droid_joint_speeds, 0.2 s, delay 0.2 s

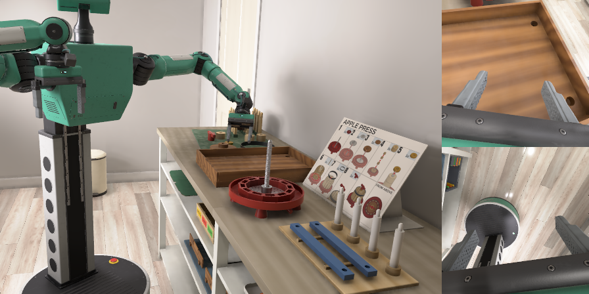R joints 119 67 -101 120 -72 98 -127, 463 -327 321, 0 0 -100, 0 -100 0, 110. L joints 53 96 -76 109 -43 41 -75, 474 458 124, 40 -62 -67, -84 -54 0, 78. Torso joints 689. Base. Camera 1496 -883 530, -62 74 -26, 76 65 5

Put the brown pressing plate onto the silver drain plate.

[0.00, 0.00, 0.00, 0.00, 0.00, 0.00, 0.00, 0.00, 0.14, 0.53, -0.39, -0.07, 0.41, 0.37, -0.73, 0.29, 0.000, 0.000, 0.000, 0.00]
